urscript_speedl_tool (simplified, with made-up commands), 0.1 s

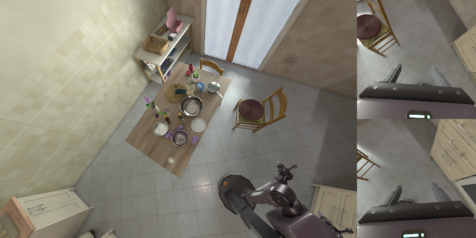R 974 1363 -418, 44 85 28, 54 0 -84, 80. L 776 1362 -26, 45 85 29, 54 0 -84, 80. Base. Camera 1544, -15 92 35, 99 16 0

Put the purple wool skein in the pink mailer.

right: speedl(in_tool([0.002, 0.000, 0.003, 0.00, 0.00, 0.00]), a=5)
right: rq_move(70)
left: speedl(in_tool([0.000, 0.000, 0.000, 0.00, 0.00, 0.00]), a=5)
left: rq_move(70)
set_base([0.282, -0.018, 0.12])
